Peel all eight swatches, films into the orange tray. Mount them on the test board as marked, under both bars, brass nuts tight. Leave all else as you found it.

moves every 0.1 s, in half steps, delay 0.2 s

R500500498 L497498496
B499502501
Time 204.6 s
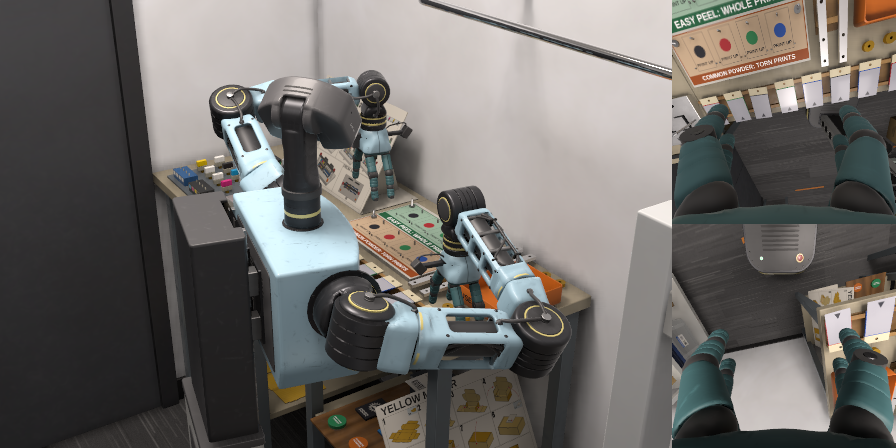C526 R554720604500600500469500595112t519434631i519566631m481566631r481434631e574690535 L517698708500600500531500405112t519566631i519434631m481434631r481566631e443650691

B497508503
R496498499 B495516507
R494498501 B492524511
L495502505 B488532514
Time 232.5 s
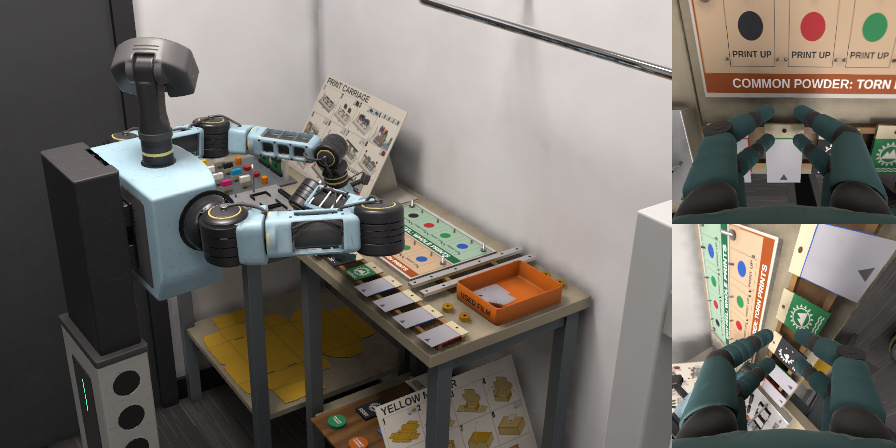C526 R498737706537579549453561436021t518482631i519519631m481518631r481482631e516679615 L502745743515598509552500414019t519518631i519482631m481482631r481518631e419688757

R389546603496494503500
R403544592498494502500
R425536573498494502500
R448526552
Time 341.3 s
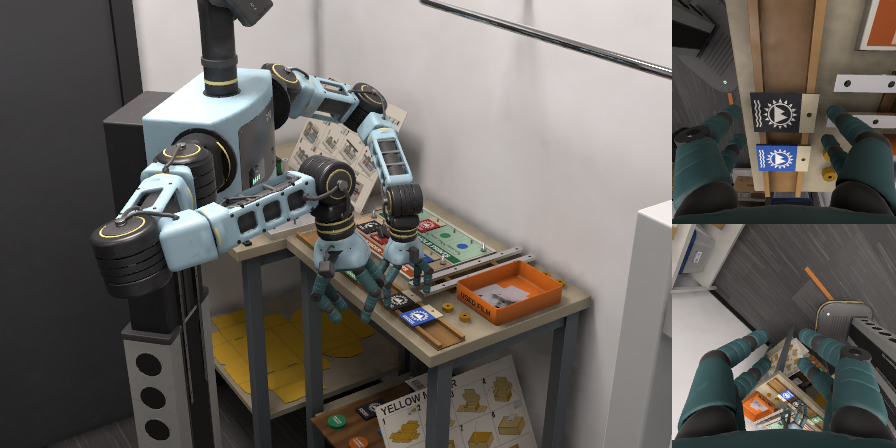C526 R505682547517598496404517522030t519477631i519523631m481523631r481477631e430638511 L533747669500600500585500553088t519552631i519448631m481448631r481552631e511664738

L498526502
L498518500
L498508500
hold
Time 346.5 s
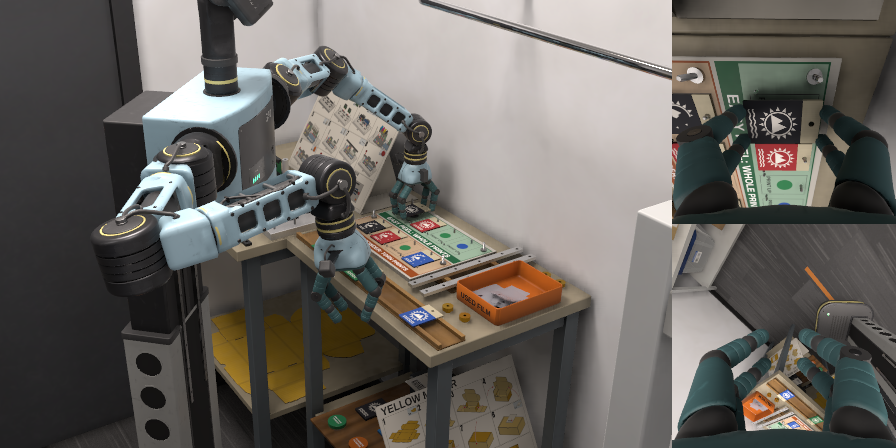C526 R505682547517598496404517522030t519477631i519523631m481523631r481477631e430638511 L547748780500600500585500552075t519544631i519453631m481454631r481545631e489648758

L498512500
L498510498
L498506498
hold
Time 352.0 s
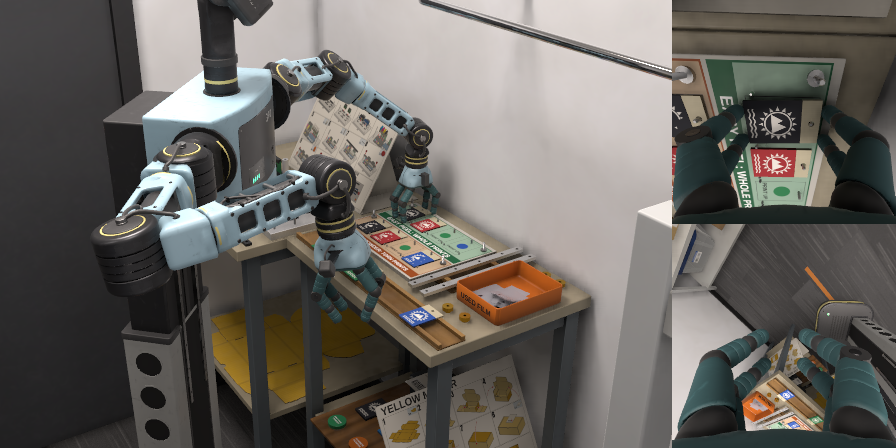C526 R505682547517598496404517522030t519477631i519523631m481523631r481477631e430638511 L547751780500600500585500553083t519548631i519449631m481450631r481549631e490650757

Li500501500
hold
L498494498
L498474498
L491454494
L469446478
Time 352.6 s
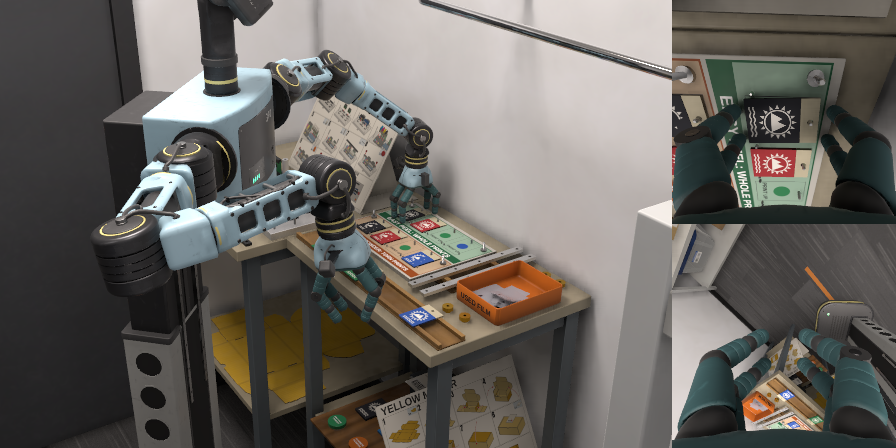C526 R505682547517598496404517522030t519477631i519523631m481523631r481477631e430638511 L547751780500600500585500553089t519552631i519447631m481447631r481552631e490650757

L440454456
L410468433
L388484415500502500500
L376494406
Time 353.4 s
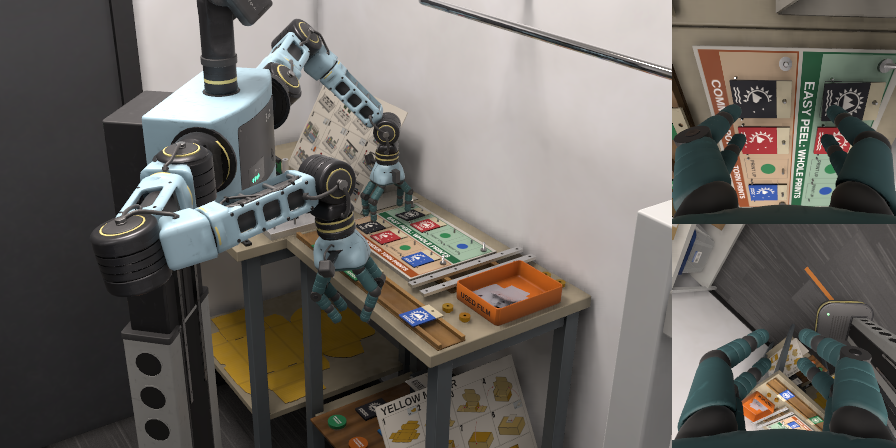C526 R505682547517598496404517522030t519477631i519523631m481523631r481477631e431638511 L523742761501600502585498553089t519552631i519447631m481447631r481552631e469629762

L374500404
L386504414e471474496
L402510425e477492499
L432522447
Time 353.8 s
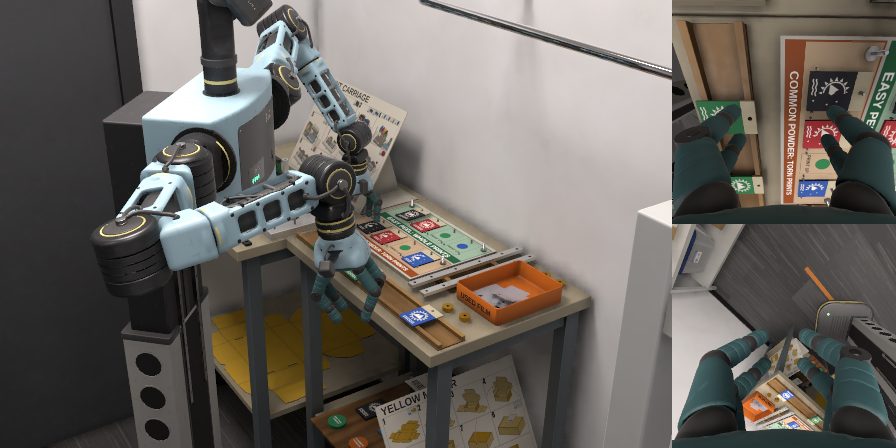C526 R505682547517598496404517522030t519477631i519523631m481523631r481477631e431638511 L503742745500600501586499552089t519552631i519447631m481447631r481552631e463622760

L458530468
L481526486498502500500
hold
hold
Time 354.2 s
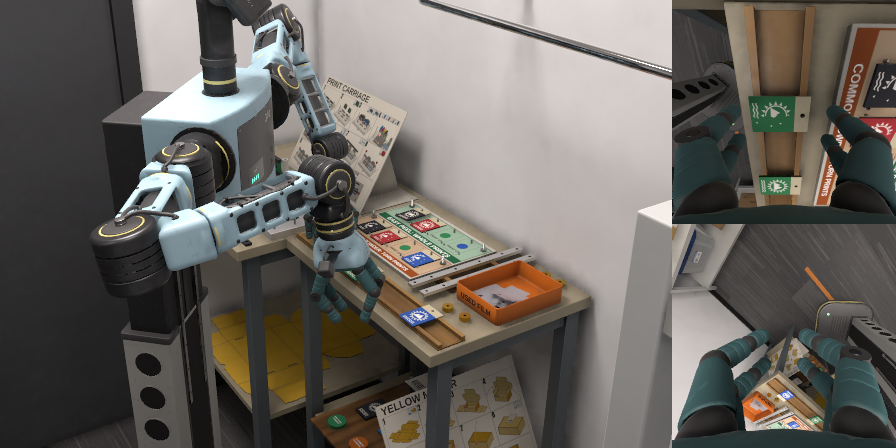C526 R505682547517598496404517522030t519477631i519523631m481523631r481477631e431638511 L492745737500600501585500552089t519552631i519447631m481447631r481552631e463624761

hold
hold
hold
hold
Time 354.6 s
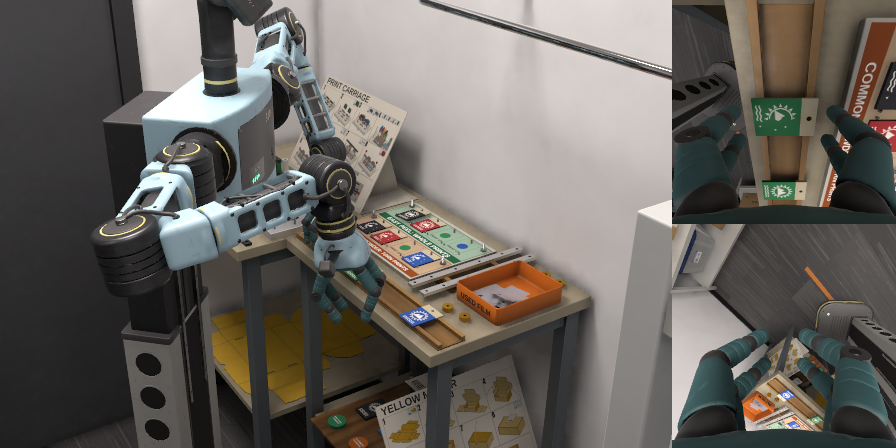C526 R505682547517598496404517522030t519477631i519523631m481523631r481477631e431638511 L492746736500600500586500551089t519552631i519447631m481447631r481552631e463625761

L498500502
hold
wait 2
L500510500
L500522500500498500500
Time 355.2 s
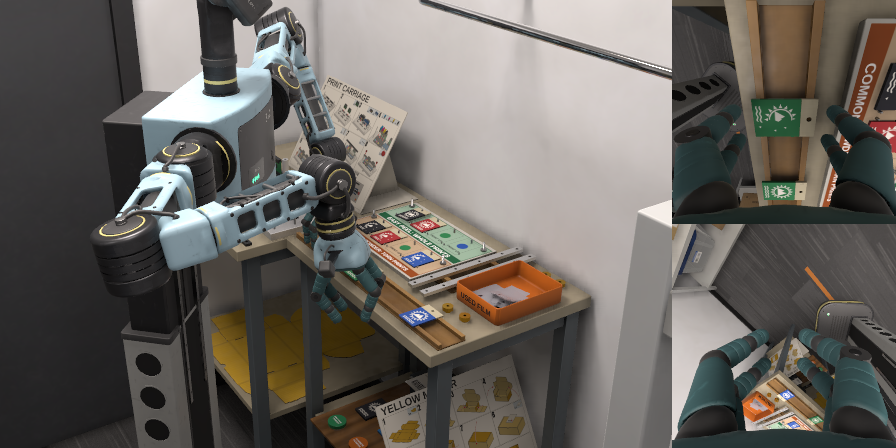C526 R505682547517598496404517522030t519477631i519523631m481523631r481477631e431638511 L492746737500600500586500551089t519552631i519447631m481447631r481552631e463625761

L500528500
L498526500
L498518500
hold
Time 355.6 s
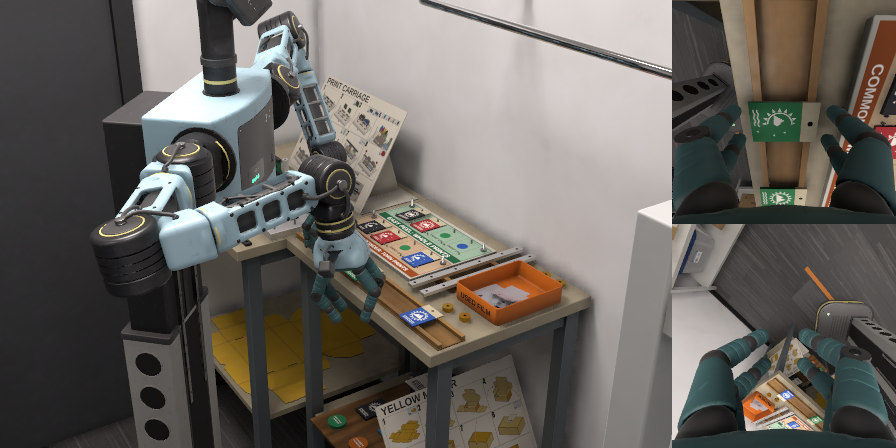C526 R505682547517598496404517522030t519477631i519523631m481523631r481477631e430638511 L492750737500600500586500552089t519552631i519447631m481447631r481552631e466628762

hold
hold
hold
Lt500488500i500512500m500511500r500489500
hold
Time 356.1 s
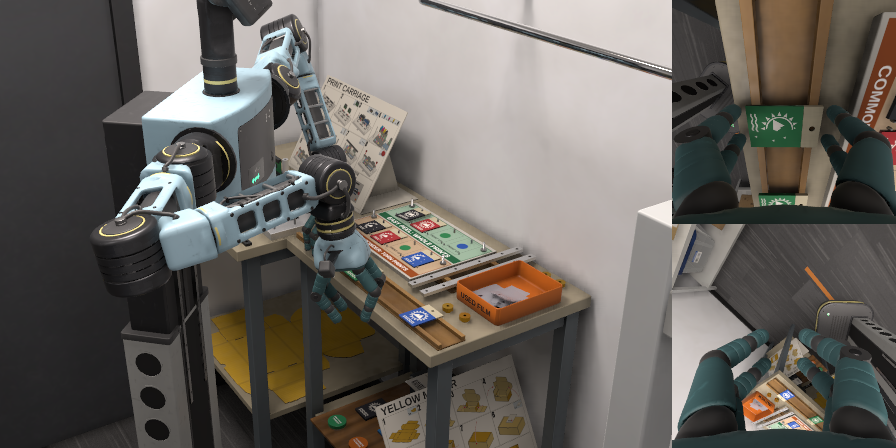C526 R505682547517598496404517522030t519477631i519523631m481523631r481477631e431638511 L492752737500600500585500552089t519552631i519447631m481447631r481552631e466629762

Lt500488500i500512500m500511500r500489500
Lt500499500i500503500m500502500r500499500
Lt500494500i500510500m500509500r500492500
Lt500490500i500517500m500516500r500485500
L500486498t500488500i500519500m500518500r500483500
L500462498
L518446498
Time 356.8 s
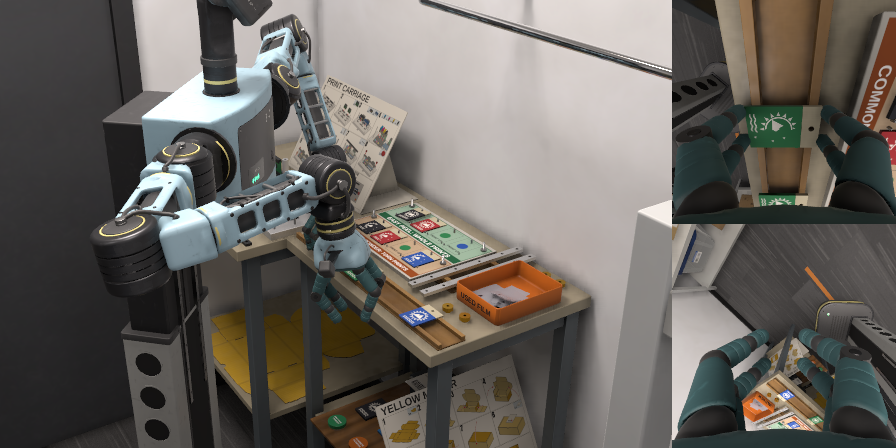C526 R505682547517598496404517522030t519477631i519523631m481523631r481477631e431638511 L492752737500600500585500552075t519545631i519453631m481454631r481545631e466629762

L547444498
L587458496
L627476494
L654490492
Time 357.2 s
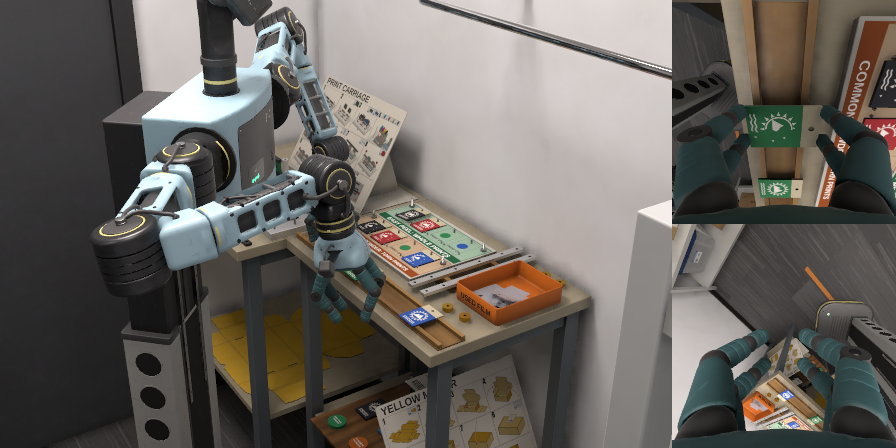C526 R505682547517598496404517522030t519477631i519523631m481523631r481477631e431638511 L496744737500600500585500552075t519545631i519454631m481454631r481545631e464624761

L665498490
L655502490
L633510490
L598520492
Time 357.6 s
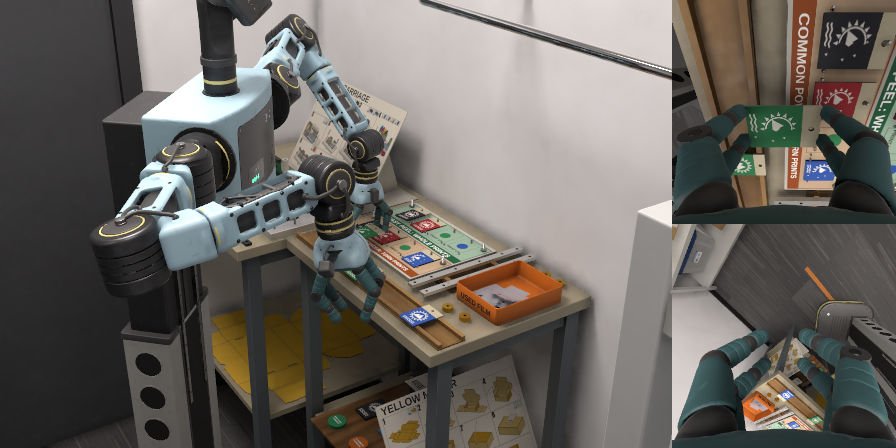C526 R505682547517598496404517522030t519477631i519523631m481523631r481477631e430638511 L517742736499600500586501552075t519545631i519454631m481454631r481545631e472631762

L560532495
L528534498
hold
hold
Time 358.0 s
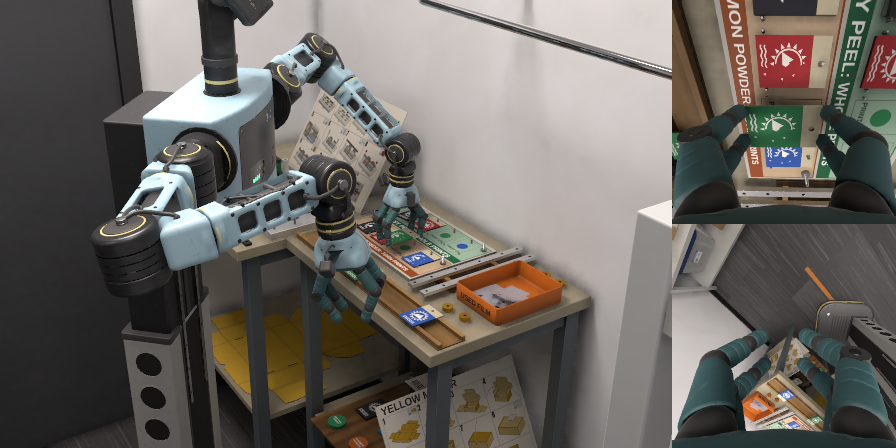C526 R505682547517598496404517522030t519477631i519523631m481523631r481477631e430638511 L537746735499600499585501552075t519545631i519454631m481454631r481545631e484643760

hold
L498500500
hold
hold
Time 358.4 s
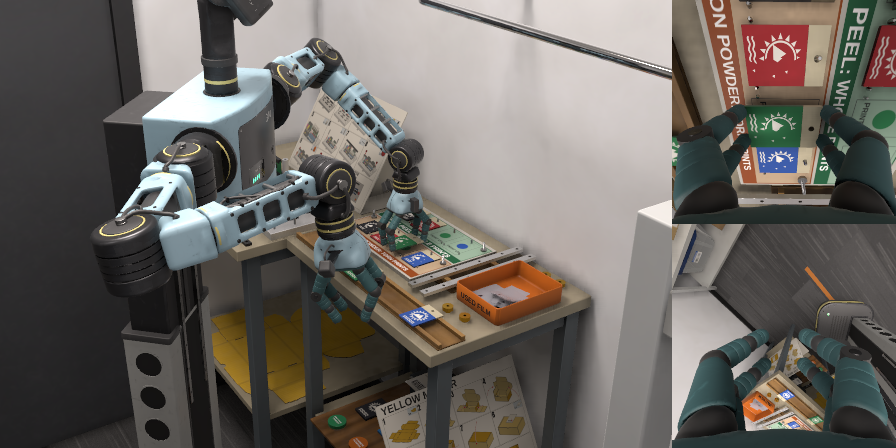C526 R505682547517598496404517522030t519477631i519523631m481523631r481477631e430638511 L537748735500600500585500552075t519545631i519454631m481454631r481545631e484643760

L498500500
L498504502500502500500
L498508502
L498510500
L498512500
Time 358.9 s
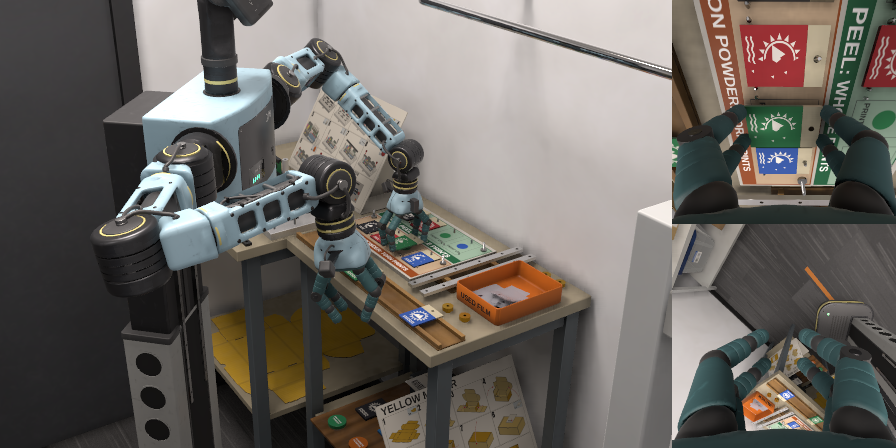C526 R505682547517598496404517522030t519477631i519523631m481523631r481477631e430638511 L538749735500600500586500551075t519545631i519454631m481454631r481545631e485644760

L498512500
hold
hold
L498500498
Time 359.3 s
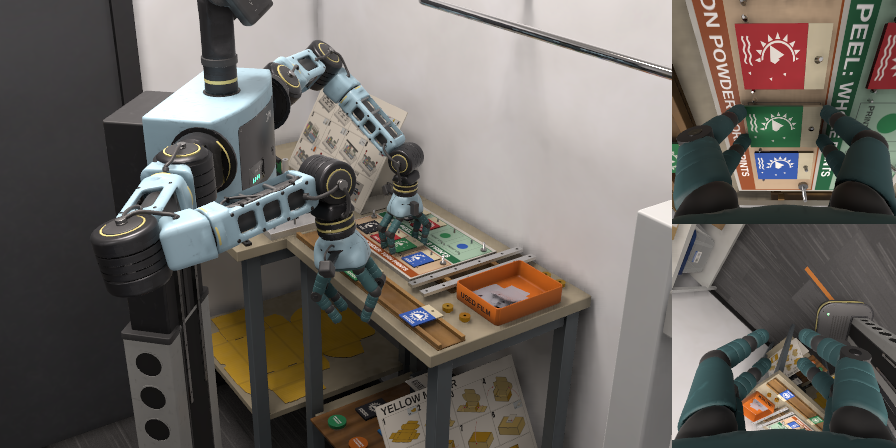C526 R505682547517598496404517522030t519477631i519523631m481523631r481477631e430638511 L538751735500600500586500551075t519545631i519454631m481454631r481545631e485645759

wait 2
Lt500491500i500514500m500512500r500487500
Lt500497500i500505500m500504500r500496500
Lt500501500i500499500m500499500r500501500
L498498500t500503500i500497500m500497500r500503500
Lt500505500i500495500m500495500r500505500
Lt500507500i500494500m500494500r500506500
Lt500505500i500497500m500497500r500504500
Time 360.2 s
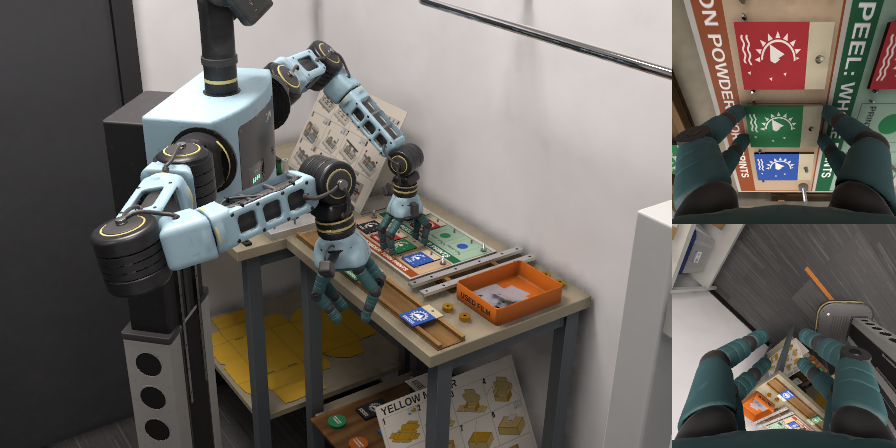C526 R505682547517598496404517522030t519477631i519523631m481523631r481477631e430638511 L538751735500600500586500551080t519547631i519452631m481452631r481548631e485645759

Lt500502500
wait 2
L498496498
L498478498
L495458495
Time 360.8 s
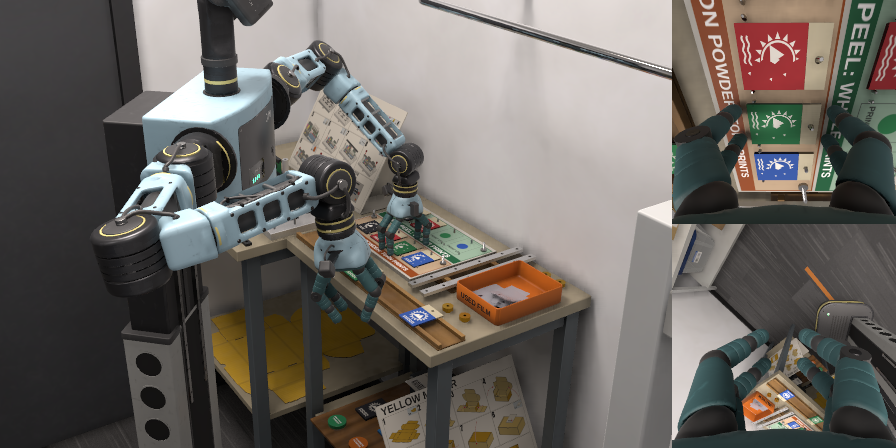C526 R505682547517598496404517522030t519477631i519523631m481523631r481477631e430638511 L538751735500600500586500551089t519553631i519448631m481448631r481552631e485645759

L479448476
L457452452
L433468422
L416484403
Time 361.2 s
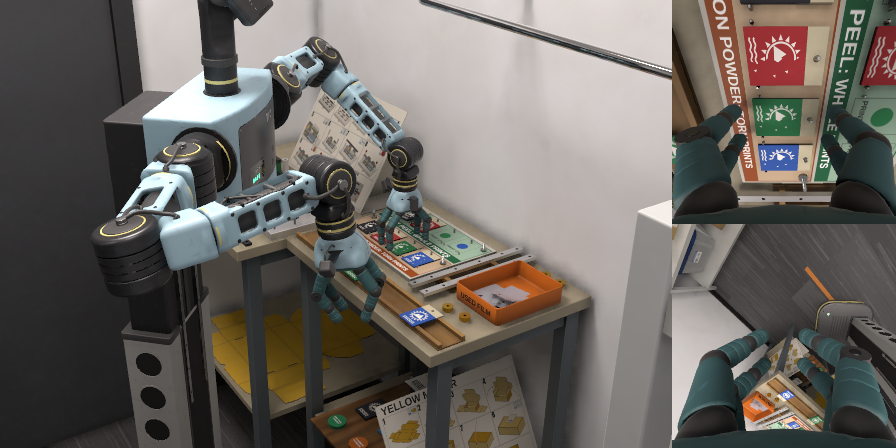C526 R505682547517598496404517522030t519477631i519523631m481523631r481477631e430638511 L536745733500600500586500551089t519553631i519448631m481448631r481552631e482641760

L408494393
L407500391
L416506401
L429512417
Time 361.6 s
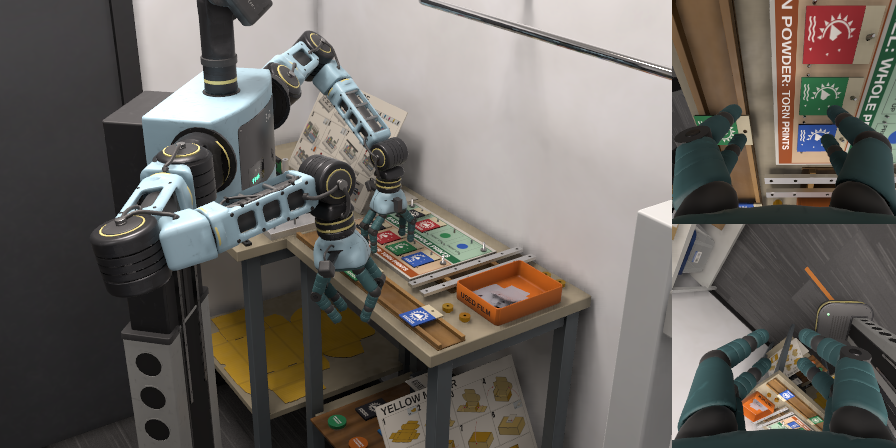C526 R505682547517598496404517522030t519477631i519523631m481523631r481477631e430638511 L525742720500600501586499551089t519553631i519448631m481448631r481552631e481639761

L449522443
L469528468
L485524487
hold
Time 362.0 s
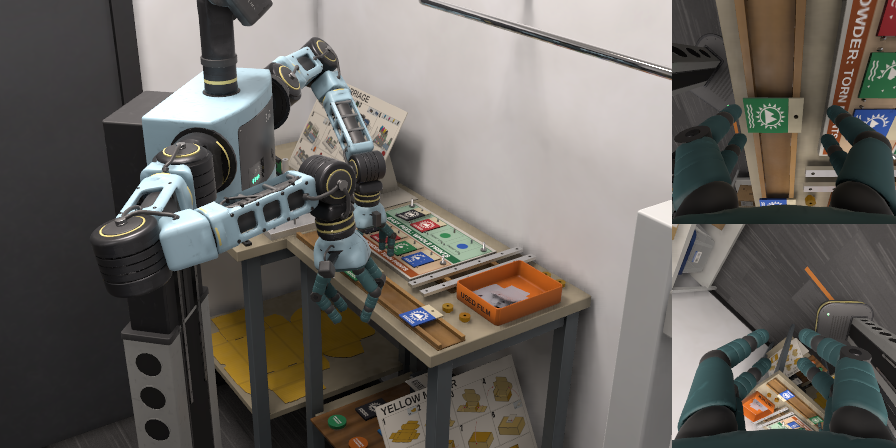C526 R505682547517598496404517522030t519477631i519523631m481523631r481477631e430638511 L513744705500600500586500551089t519553631i519448631m481448631r481552631e485645760

hold
hold
hold
L498510500
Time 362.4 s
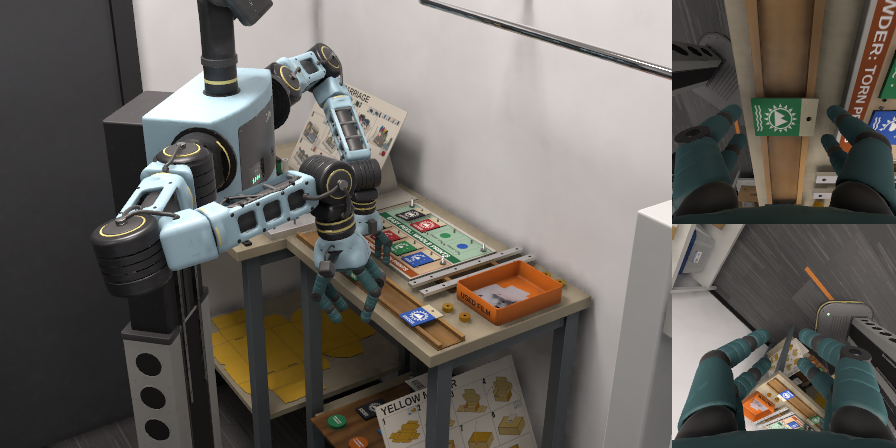C526 R505682547517598496404517522030t519477631i519523631m481523631r481477631e430638511 L512747704500600500586500551089t519553631i519448631m481448631r481552631e485646759

L498520498
L498528498
L498526500
L498518500
hold
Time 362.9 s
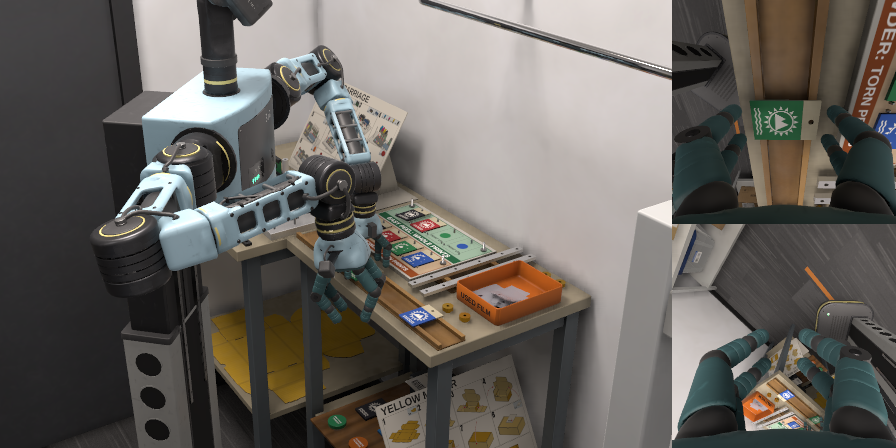C526 R505682547517598496404517522030t519477631i519523631m481523631r481477631e430638511 L512750703500600500586500551089t519553631i519448631m481448631r481552631e487649758

hold
hold
Lt500494500i500506500m500505500r500495500
Lt500488500i500512500m500511500r500489500
Lt500488500i500512500m500511500
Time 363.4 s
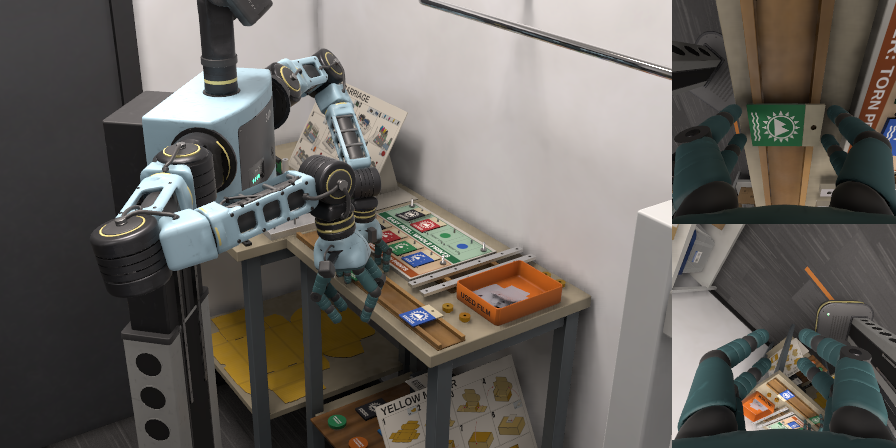C526 R505682547517598496404517522030t519477631i519523631m481523631r481477631e430638511 L512752703500600500586500551088t519552631i519448631m481448631r481552631e487649758

Lt500499500i500503500m500510500r500490500
Lt500497500i500507500m500505500r500496500
Lt500492500i500514500m500512500r500489500
L498496500t500487500i500519500m500517500r500483500
L498476502
L503454505
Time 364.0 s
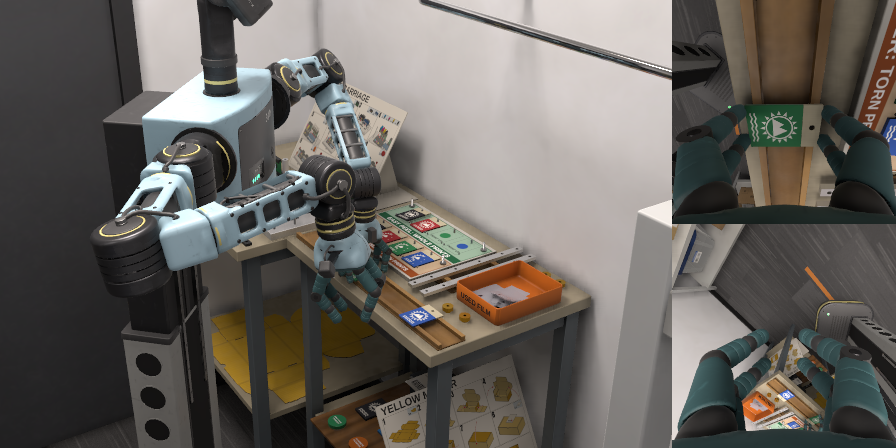C526 R505682547517598496404517522030t519477631i519523631m481523631r481477631e430638511 L512752703500600500586500551075t519545631i519454631m481454631r481546631e487649758

L521444520
L546448542
L578466569500498500500
L601482591
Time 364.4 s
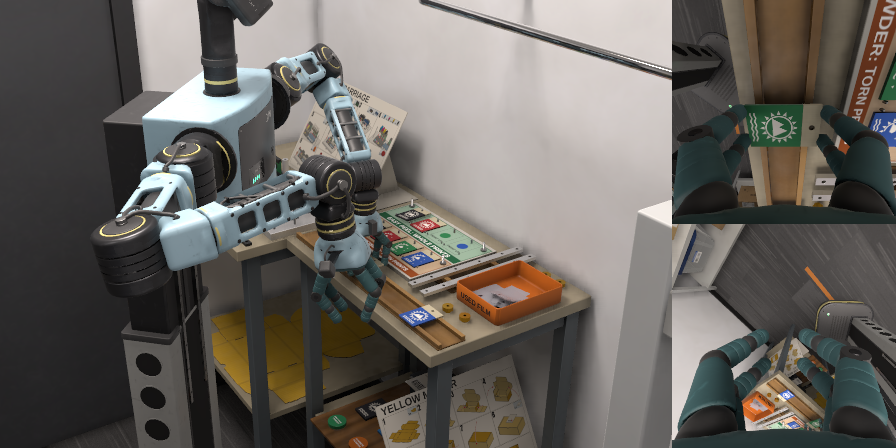C526 R505682547517598496404517522030t519477631i519523631m481523631r481477631e430638511 L513745705500600500586500551075t519545631i519454631m481454631r481546631e484644760

L616494602
L623498609
L623498609
L622498611
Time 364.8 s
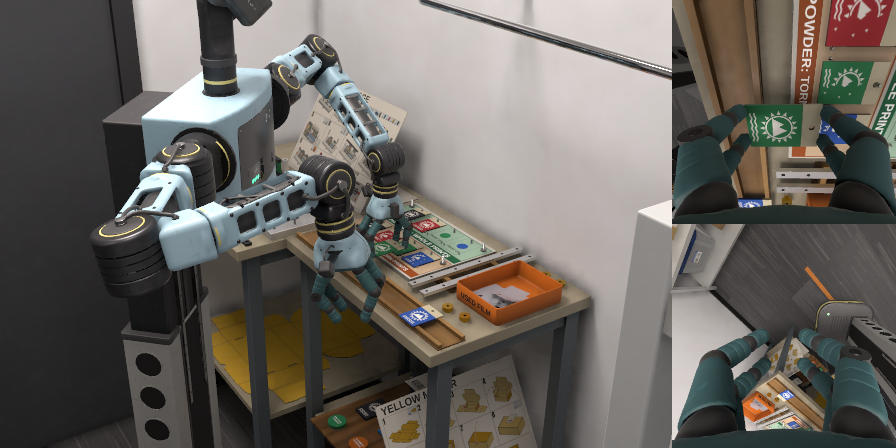C526 R505682547517598496404517522030t519477631i519523631m481523631r481477631e430638511 L530742720499600500586501552075t519545631i519454631m481454631r481546631e484642760

L621496607
L616498604e548534478
L601506591e553534472
L583516574
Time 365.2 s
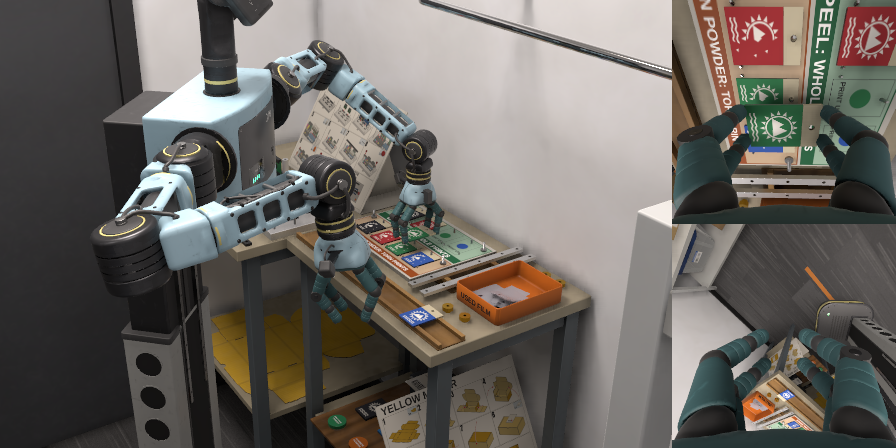C526 R505682547517598496404517522030t519477631i519523631m481523631r481477631e430638511 L547742736499600499585501552075t519545631i519454631m481454631r481546631e487645759

L555528550
L530534528
L511528512
hold
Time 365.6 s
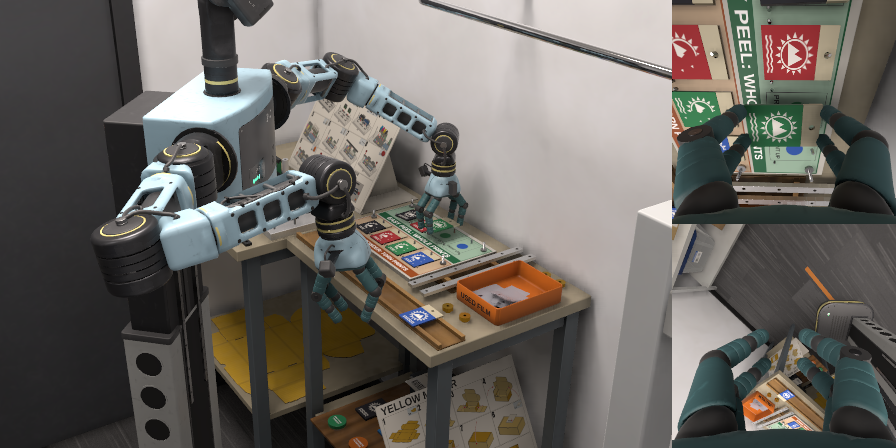C526 R505682547517598496404517522030t519477631i519523631m481523631r481477631e430638511 L563745750499600499585501552075t519545631i519454631m481454631r481546631e497652753

hold
hold
L498500498
hold
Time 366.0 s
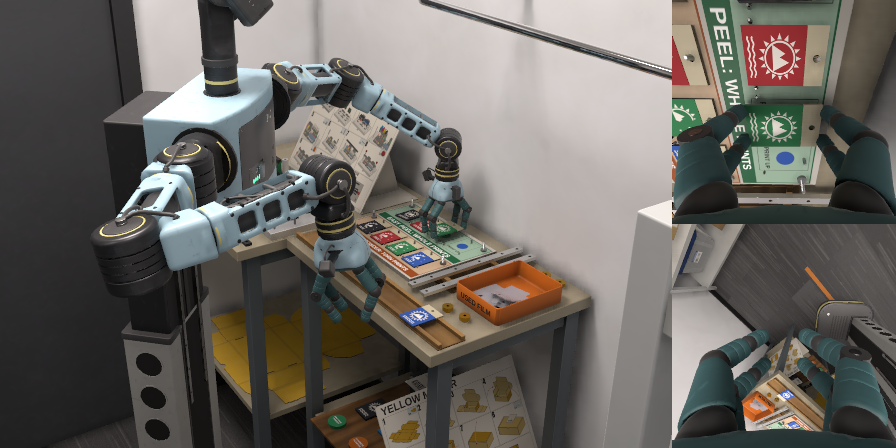C526 R505682547517598496404517522030t519477631i519523631m481523631r481477631e430638511 L564748751500600500585500552075t519545631i519454631m481454631r481546631e498653752

hold
L500502500500502498500
L500506500
L500510500
L500512500500502500500
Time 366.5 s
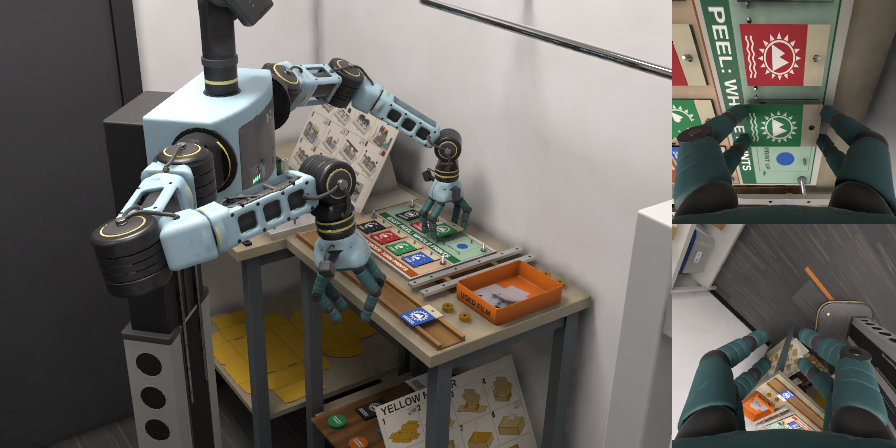C526 R505682547517598496404517522030t519477631i519523631m481523631r481477631e430638511 L564748751500600500586500552075t519545631i519454631m481454631r481546631e498653752

L498514500
L498510500
L498506498
hold
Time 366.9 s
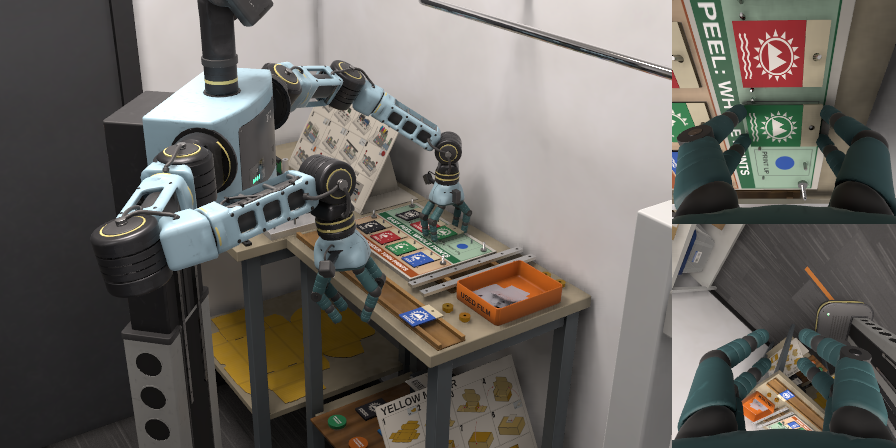C526 R505682547517598496404517522030t519477631i519523631m481523631r481477631e430638511 L564751751500600500586500551075t519545631i519454631m481454631r481546631e499655751

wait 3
Lt500494500i500509500m500508500r500492500
Lt500501500i500501500m500501500r500501500
Lt500502500i500498500m500498500r500502500
Lt500504500i500496500m500496500r500504500
Lt500506500i500494500m500494500r500505500
Li500494500m500493500r500506500
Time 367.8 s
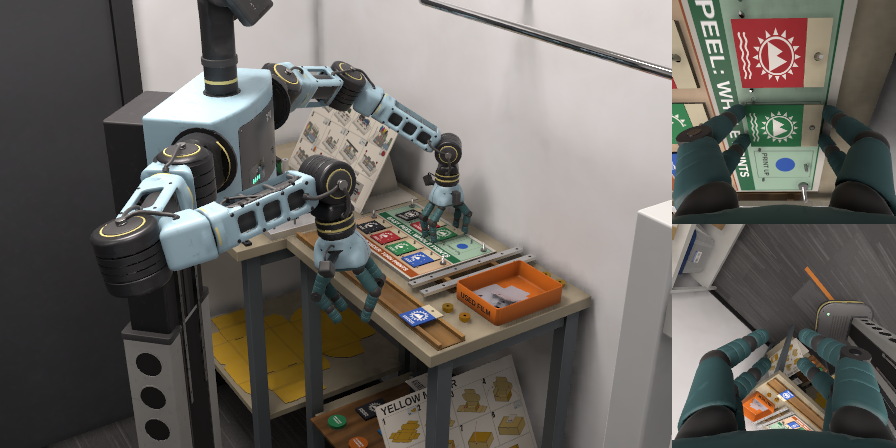C526 R505682547517598496404517522030t519477631i519523631m481523631r481477631e430638511 L564751751500600500586500551080t519548631i519452631m481452631r481548631e499655751

Lt500503500i500497500m500494500r500506500
hold
Lm500499499
Lm500501499r500499499
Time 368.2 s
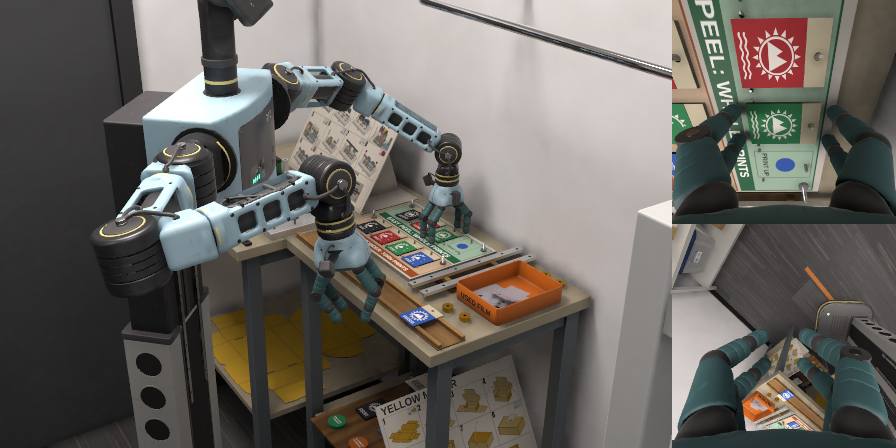C526 R505682547517598496404517522030t519477631i519523631m481523631r481477631e430638511 L564751751500600500586500551089t519552631i519447631m481446631r481554632e499655751

L498486500t500496501i500505501m500505501r500495501
L498460500t500492501i500511501m500511502r500489501
L493440485t500501500i500500499m500501500r500499500
L487434456i500497499
L476448417
